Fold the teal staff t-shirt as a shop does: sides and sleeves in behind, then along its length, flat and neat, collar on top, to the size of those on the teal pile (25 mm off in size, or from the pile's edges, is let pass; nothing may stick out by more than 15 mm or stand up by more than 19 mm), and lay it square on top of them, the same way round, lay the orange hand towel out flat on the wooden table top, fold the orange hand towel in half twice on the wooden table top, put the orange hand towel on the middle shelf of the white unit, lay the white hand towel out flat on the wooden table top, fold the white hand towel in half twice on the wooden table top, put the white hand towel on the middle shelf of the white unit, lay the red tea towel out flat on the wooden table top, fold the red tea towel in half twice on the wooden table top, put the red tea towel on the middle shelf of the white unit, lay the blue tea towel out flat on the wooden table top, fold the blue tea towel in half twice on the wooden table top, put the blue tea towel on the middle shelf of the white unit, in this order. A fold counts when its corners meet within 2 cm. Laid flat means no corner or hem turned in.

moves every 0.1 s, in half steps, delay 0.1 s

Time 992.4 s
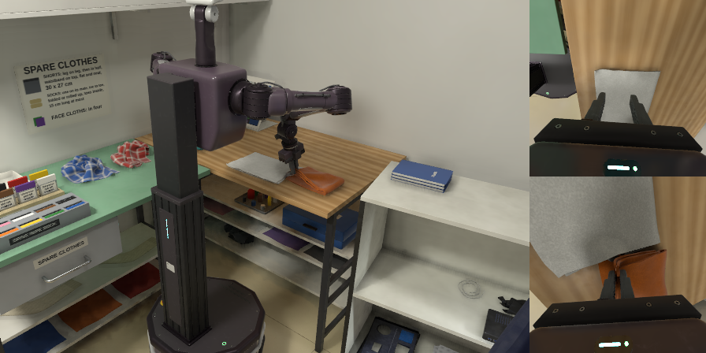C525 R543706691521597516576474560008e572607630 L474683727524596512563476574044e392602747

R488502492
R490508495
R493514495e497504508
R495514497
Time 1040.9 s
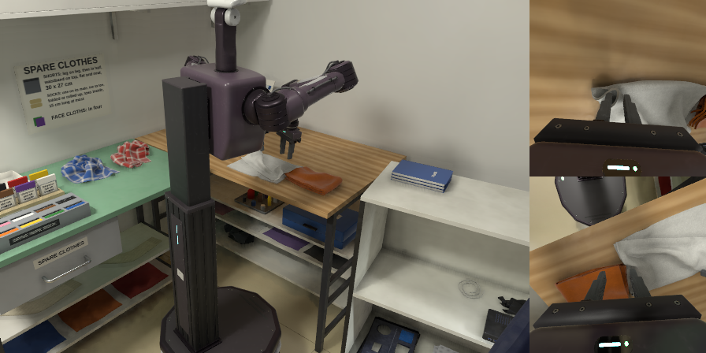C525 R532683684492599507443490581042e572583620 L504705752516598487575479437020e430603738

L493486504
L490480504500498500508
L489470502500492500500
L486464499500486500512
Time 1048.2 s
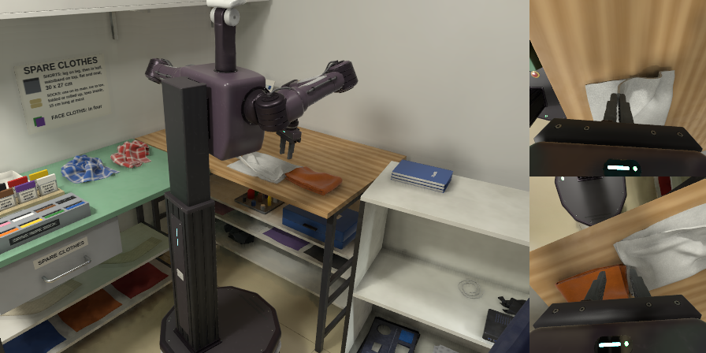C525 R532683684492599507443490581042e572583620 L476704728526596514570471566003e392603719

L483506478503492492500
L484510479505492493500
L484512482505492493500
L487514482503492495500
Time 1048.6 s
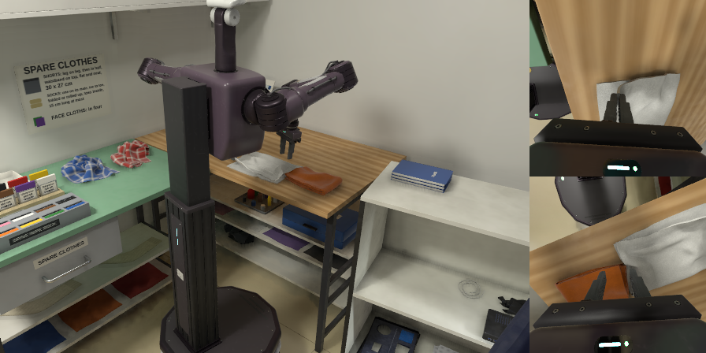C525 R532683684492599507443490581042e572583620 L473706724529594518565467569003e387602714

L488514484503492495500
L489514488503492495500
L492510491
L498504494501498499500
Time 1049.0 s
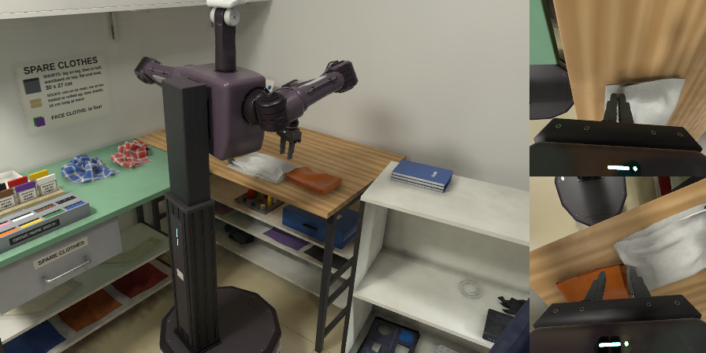C525 R532683684492599507443490581042e572583620 L471710722531593521560463571003e386601712

hold
L500498497
hold
L500498497501500499515
hold
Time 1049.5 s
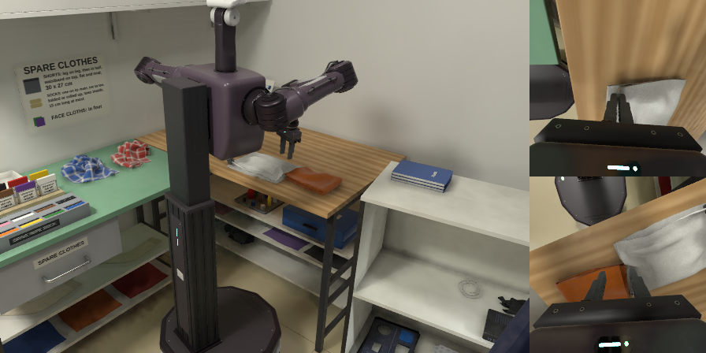C525 R532683684492599507443490581042e572583620 L471710722532592522559462571003e386601712

L500498497500500500500
hold
hold
L499500499
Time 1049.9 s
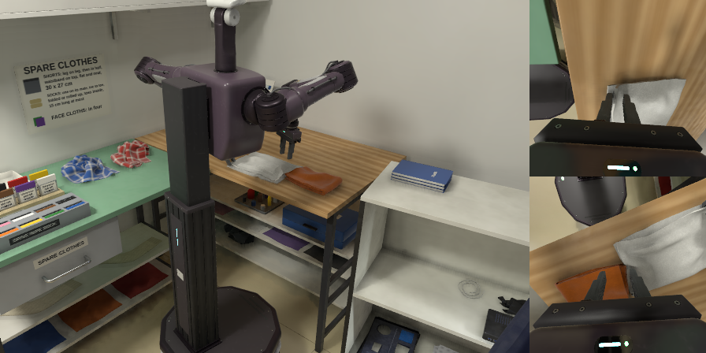C525 R532683684492599507443490581042e572583620 L471710722532592522559463571018e386601712

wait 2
L499498496
L496496493
L494494490500500500503
L491488487
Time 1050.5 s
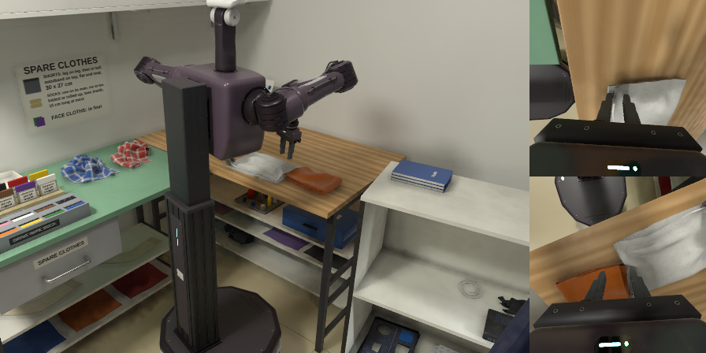C525 R532683684492599507443490581042e572583620 L470709721532592522559463571018e385601711

R500498497500500500503 L490484485500500500507
R503498497 L494478490498500504500
R507498499500500500506 L498470494494500508512
R516500500 L501464499492498512500
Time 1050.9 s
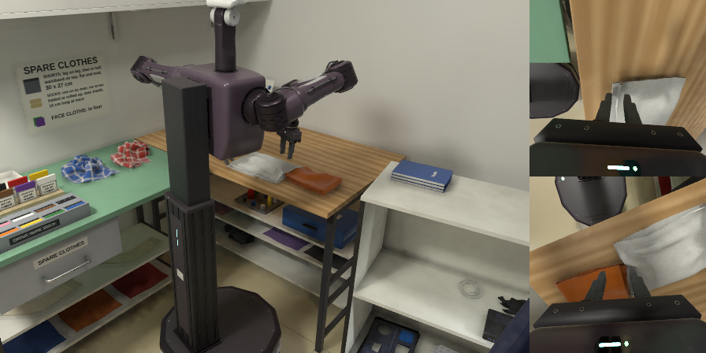C525 R532683684492599506443490581042e572583620 L469705719529594520560466572030e383600709

R524500500500502500507 L506462500491496514505
R532500503500512500500 L517462504491492514500
R542500508499520501500 L534464508489488512505
R553500514499524501500 L556466512489484512500
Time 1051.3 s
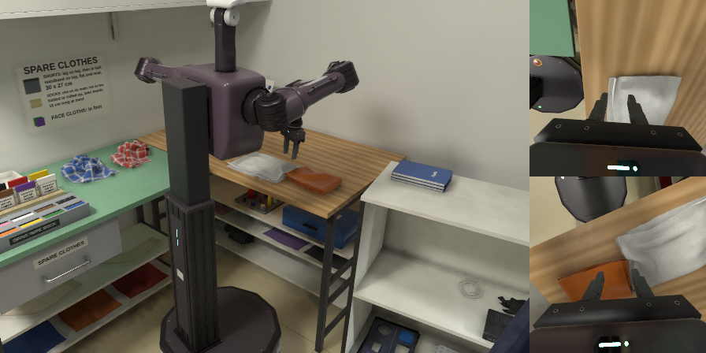C525 R538683685492599506448490585049e573584619 L472698720521597515560476576040e390602717

R561502518499524501504 L574468512489484512506
R563504516499524501500 L585472508489484512500
R562502512499524501500 L585476499490484509504
R554500503499522501500 L576482483491486508500
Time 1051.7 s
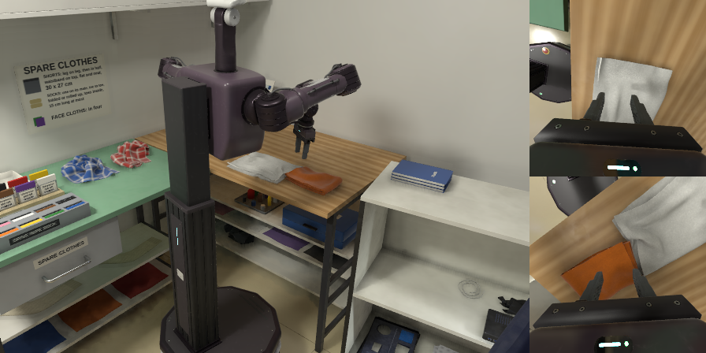C525 R551684689492599506464491593053e575586617 L488691723511599508551487585050e414604733

R544502493499520499500 L561488470491486508500e600494531
R538502488497516497500 L553494461494484505500e592484523
R535502485496512498503e498502504 L551496455496482504500e588476515
R534504484496512498500e499502501 L552498454496482501500e589472510
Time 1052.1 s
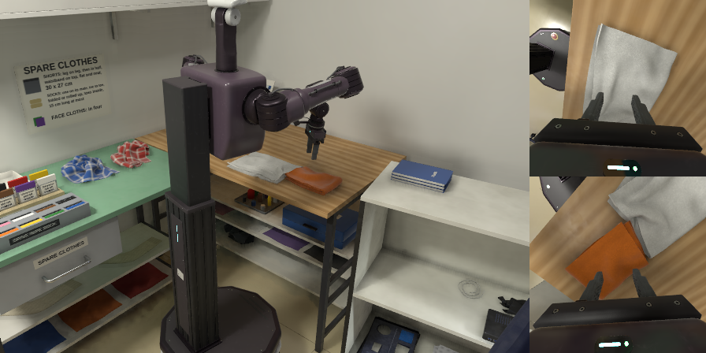C525 R562685688493600504479494598053e576587616 L503689715505600503540495592050e435601739

R535504482496512496500 L555498451496482501503e588476502
R534502481496510496500 L557498447496482501500e594476494
R534504481495510497500 L557498444497482503505e591480491
R532504479495510497500 L560498441497482503500e593494484
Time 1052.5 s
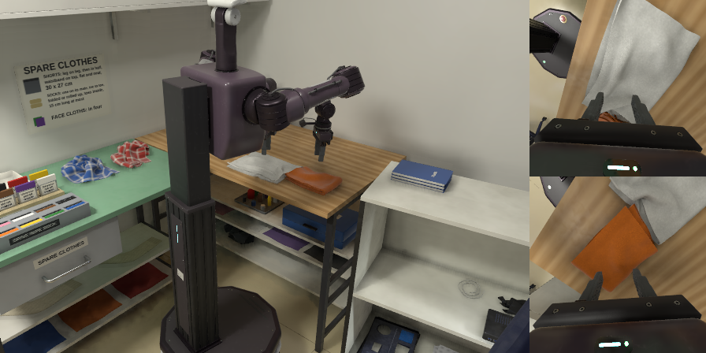C525 R569686685496600502486498599056e577587615 L514690706503600501528498596050e454595738

R532504479496510498500 L563498439494482502505e591498478
R531506478496510498500 L563498436494484502500e591488470
R533506476496512496500 L564498433496484501500e587488466
R531506475496512496500 L565498429496482501500e583502461
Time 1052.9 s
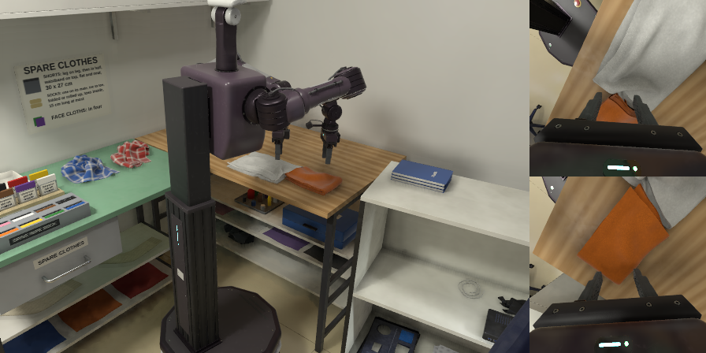C525 R577688680498600498495502600056e578587613 L530689691501600497513502599056e474593732

R528506475495510497500 L564498427496482501500e579510457
R521504479496508498500 L552498438496486501500
R516502485497506497500 L537498454497492500500e547498466
L517498477500496500500
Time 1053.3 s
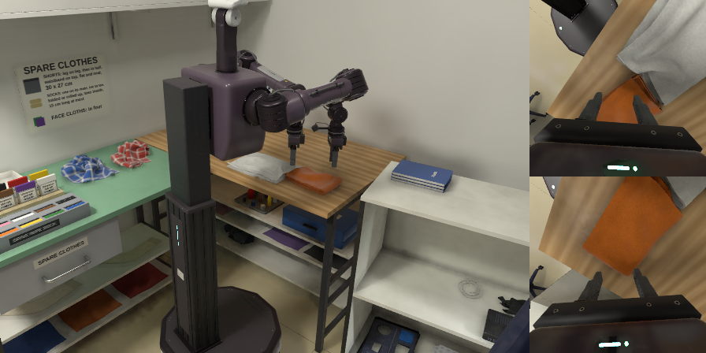C525 R583689676499600495501505600056e579588612 L541689678500600495503505600056e488594724

hold
R496498498 L497498500
L497500500499500499500
hold
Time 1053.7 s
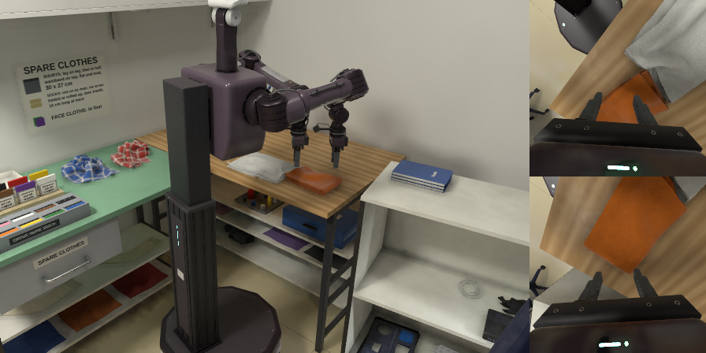C525 R583689676500600495502505600056e579588612 L543689677500600495502505600056e489594723

L499498499
B501500505
R499498499 B502499514
B503498525
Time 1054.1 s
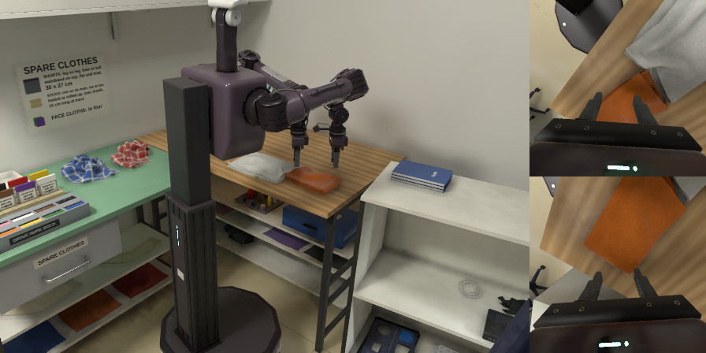C525 R583689677500600495501505600056e579588614 L542689677500600495501505600056e487594724

L499500501 B504498536
B506499545
B507498553
B507498560
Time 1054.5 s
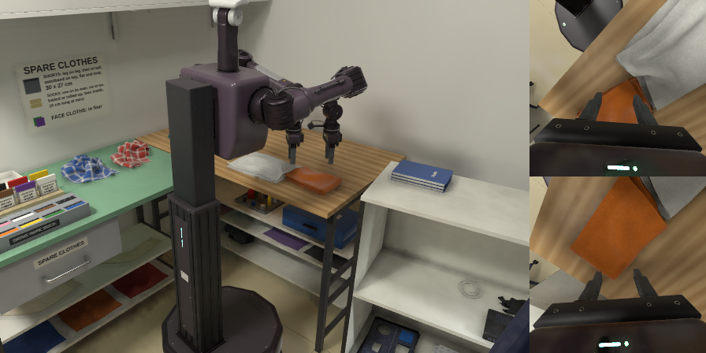C525 R575689694501600495487505599056e580588630 L535689689501600495487505599056e474594727

B508497566
B509497571
B510497575
B510497578
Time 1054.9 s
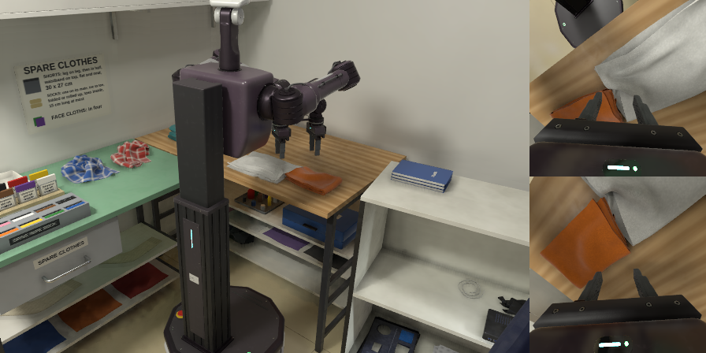C525 R560689714502600495469505595056e576588656 L522689701502600495469505595056e452594727

B510497578
B510497578
B510497576
B509498573
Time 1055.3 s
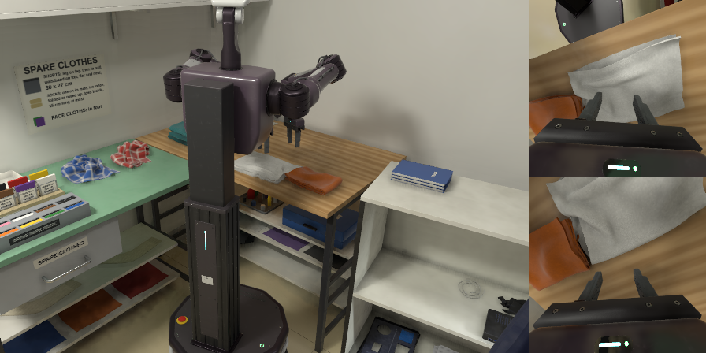C525 R533689738503600496445505583056e566588683 L500689716503600495445506583056e429594723

B508498568
B507498561
B507497555
B506498547
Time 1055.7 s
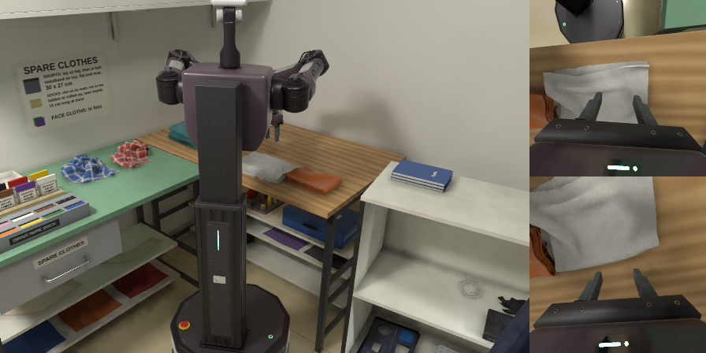C525 R513689749504600496431505572056e553588702 L484689721504600496431506572056e411594715

B505498538
B503499527
B502499517
B501500508
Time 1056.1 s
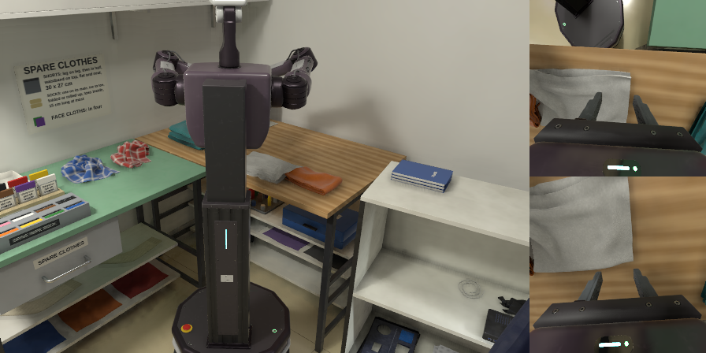C525 R500689754504600497424505565056e546588710 L474689724504600496424506565056e403594711

hold
hold
R496512501 L497514500
R489530502499500499500 L493530501499500499500
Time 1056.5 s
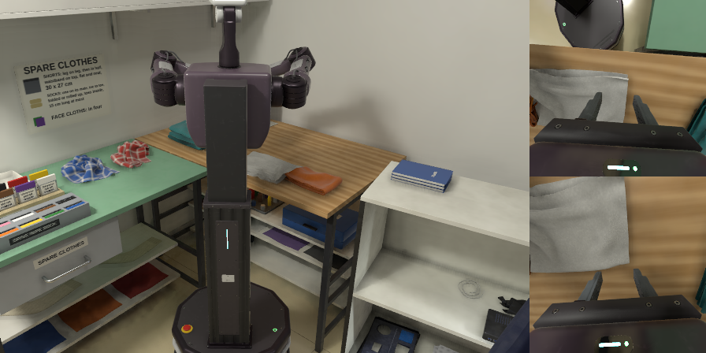C525 R499689754504600497423505564056e545588711 L473689724504600497423505564056e403594711

R483546505497498497500 L488544505499498499500
R478552509 L485552508499498499500
R480552507499498499500 L488552505497498497500
R484546503499498499500 L491548502
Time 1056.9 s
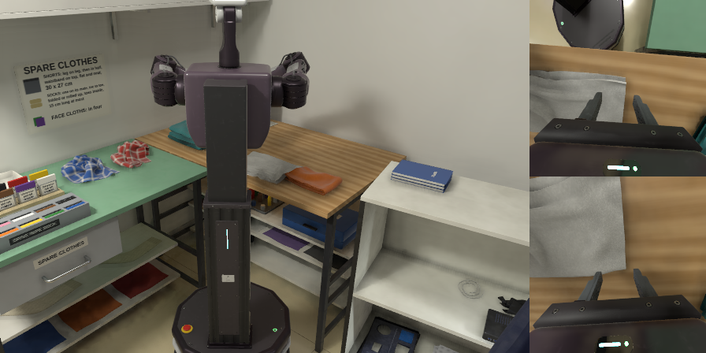C525 R495700756506600495423507563056e537596713 L471700725505600495423507563056e402601711

R489540502500498497500 L494540502500498497500
R494534500500498497500 L497534500
R499528499 L499528499e506514500
R501524499500500500500 L500524497e510512502
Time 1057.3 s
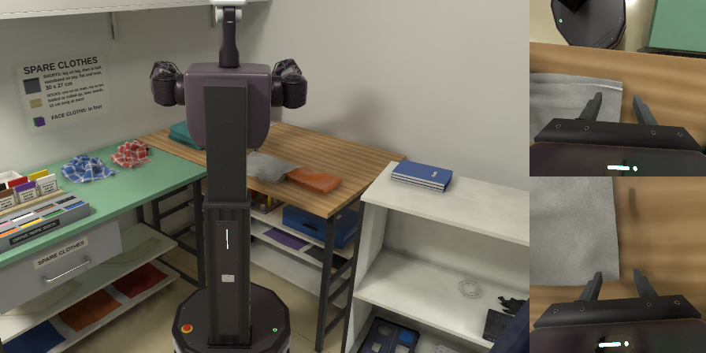C525 R493709757508600494422510562056e532602713 L469709726507600494422509562056e402606711

R501520499 L500520497e506508500
R500516497 L500518497
R500510497 L501510499
R502506496500500500494 L501504499499500499494
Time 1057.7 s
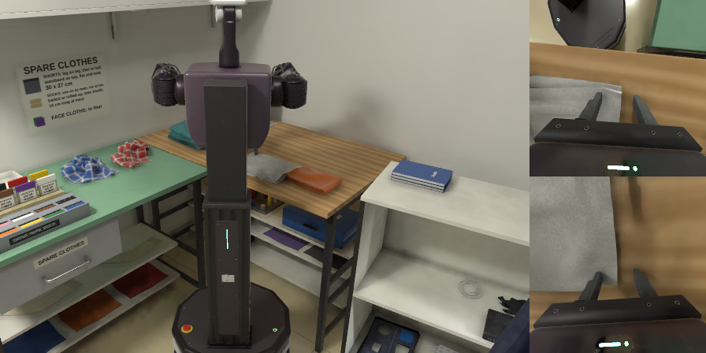C525 R493713757508600494422510562056e530605713 L469713726507600494422509562056e403607711

R503502495499500499500 L503502497
R507502493499500499486 L506502495499500499486
R509500492499500499500 L509500492497500497500
R509500492497500497486 L506500492497498497491
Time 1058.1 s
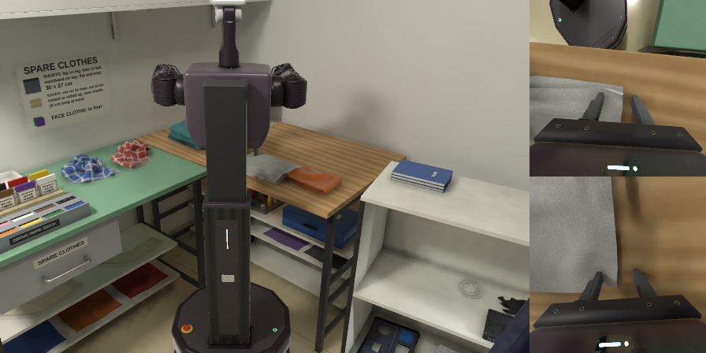C525 R494714757509599493422511562043e530605713 L470714725509599493423511562042e403608711

R509500492496500496500 L506502492497500497500
R506500492496500496493 L505502493497500497490
R508500491496500496500 L506502492496500496500
R508500491496500496492 L506502492496500496496
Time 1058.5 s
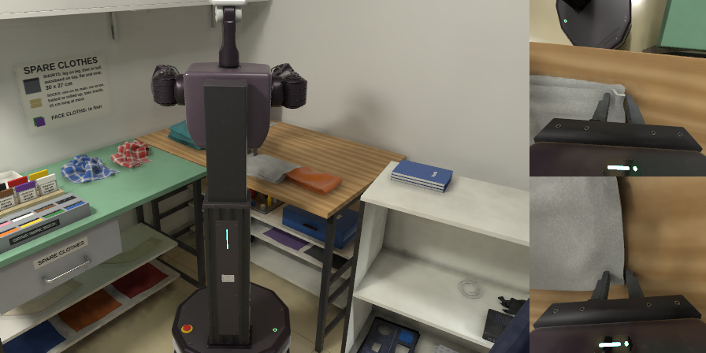C525 R495714755512599490423516561027e528605713 L472714724512599490423516562024e402609710

R509502492496500493500 L506502492496500493500
R507502493496500493497 L505502493496500493496
R505500493495500494500 L505500493495500494500
R506500492495500494491 L505502493495500494492
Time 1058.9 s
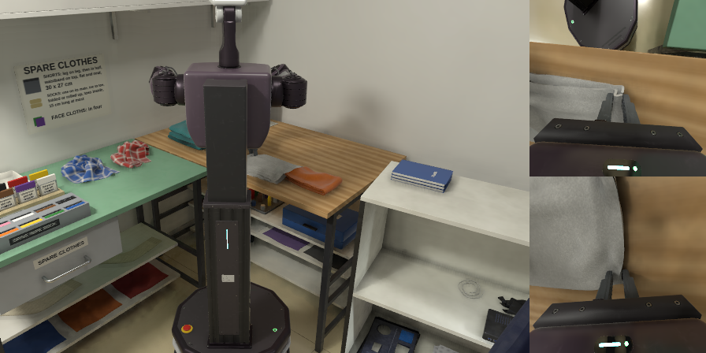C525 R496714754517598487424522561017e524607713 L473713723517598487424521561017e400610710

R507500493495500494492 L506502495495500494492
R506500495496500496495 L505500493496500496494
L505502493497500497494
L503502495500500500494
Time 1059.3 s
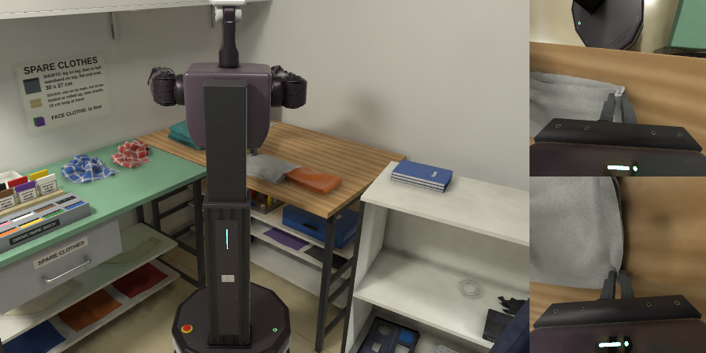C525 R497713754520597484424526560008e520608712 L474713722521597484425526560012e399611709

hold
hold
hold
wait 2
R504498496 L500498497
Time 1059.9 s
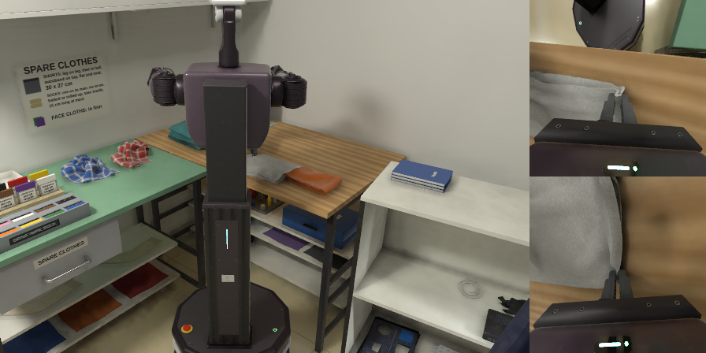C525 R497713754520597484424526560006e520608712 L474713722521597485424526560011e399611709

R504494496501500501500 L500494497
R506488498 L502488496500500503500
R507482496501500501500 L504482496501500504500
R509480495503500503500 L506480495503500503500
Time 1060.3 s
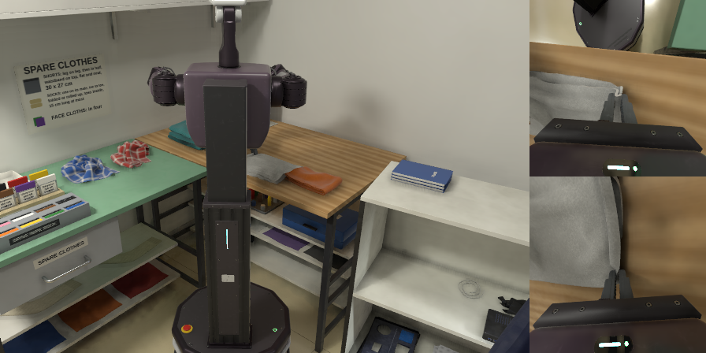C525 R498711754519597485424525560006e523605713 L474711722519597485424524560011e399609710

R510478496 L505478493
R509478495503502503500 L503478495503500503500
R509476495503500503500 L503478495504500504500
R512476495504500504500 L508478491504500504500
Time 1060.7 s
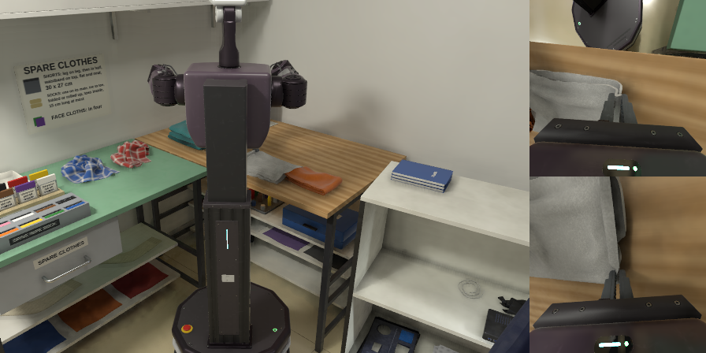C525 R500706753517598487423521560006e530601713 L475706721517598487423521561011e399607710

R514474495504500504500 L510476491502500506500e519482507
R517474493505500506500 L513474488502500506500
R520472490505500506500 L514472485505500506500
R522472489504500504500 L512472484505500506500
